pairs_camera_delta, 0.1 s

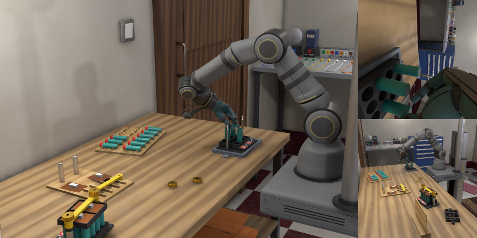R 191 24 1529, 61 78 -12, 51 -27 82, 13, tips 13 21 105, 13 56 106, 6 38 53. Base. Camera 573, -3 -95 -30

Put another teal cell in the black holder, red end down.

position x=-48 y=-23 z=+4 rotation rx=+5.2 ry=-4.4 rz=+8.3 grip=-1 thumb thumb_x=+0 thumb_y=+0 thumb_z=+0 index index_x=+0 index_y=+1 index_z=+0 middle middle_x=+0 middle_y=-2 middle_z=+6 | base forward=+0 left=+0 turn_left=+0.0
